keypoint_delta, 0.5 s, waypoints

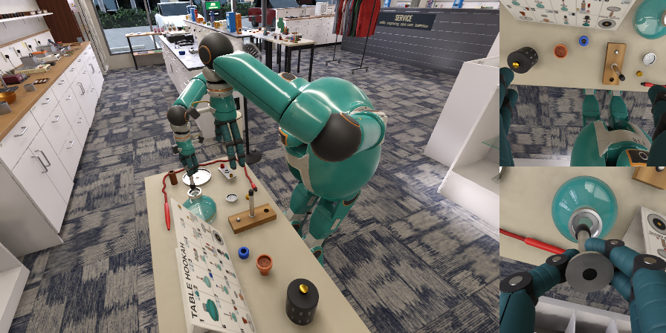R -265 560 771, -2 100 -1, 69 0 -72, 4, tips 0 -10 145, 12 10 146, -12 12 147. L -73 325 544, 0 100 0, -40 0 92, 126, tips 0 75 145, 12 -74 147, -12 -74 147. Base. Camera 818, -2 58 81, 100 4 0

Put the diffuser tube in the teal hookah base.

R498527505509501487503499493t500512495i500492497m500488495 L500500500 B500500500
